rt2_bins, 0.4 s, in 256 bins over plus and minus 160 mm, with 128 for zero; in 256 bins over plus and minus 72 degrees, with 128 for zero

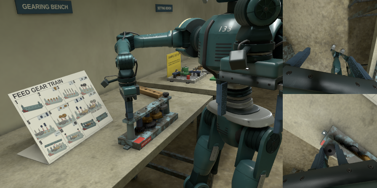R 434 -117 141, 0 0 -100, -20 -98 0, 31. L 369 380 290, 0 0 -100, 19 -98 0, 110. Base. Camera 746 684 492, -40 -87 -30, -90 44 -6

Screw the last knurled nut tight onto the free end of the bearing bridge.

0 128 128 128 128 128 44 255 128 128 128 128 128 128 0 128 128 128
